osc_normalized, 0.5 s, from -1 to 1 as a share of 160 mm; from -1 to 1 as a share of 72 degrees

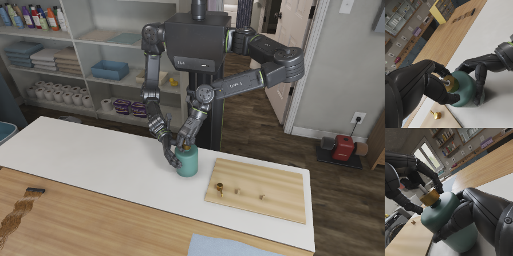R 514 83 78, 11 96 -24, 99 -11 0, 81, tips 12 -9 104, 17 91 103, 3 87 106, -10 88 103, -24 82 88. L 512 91 133, -2 1 -100, -91 40 3, 42, tips 13 -13 105, 20 -67 106, 6 -67 106, -8 -35 50, -19 -35 45. Base. Camera 1162 325 755, -75 -24 -62, -30 95 -1

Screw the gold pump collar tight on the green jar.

[0.002, -0.004, -0.001, 0.000, 0.000, 0.000, -0.76, 0.000, 0.000, 0.000, 0.000, 0.000, 0.000, 0.000, 0.000, 0.000, 0.000, 0.000, 0.000, 0.000, 0.000, 0.000, 0.001, -0.005, 0.008, 0.003, -0.005, 0.547, 0.31, -0.002, -0.047, -0.006, -0.002, 0.031, -0.006, 0.000, 0.037, -0.006, 0.000, 0.008, 0.033, 0.001, 0.007, 0.023, 0.000, 0.000, 0.000]
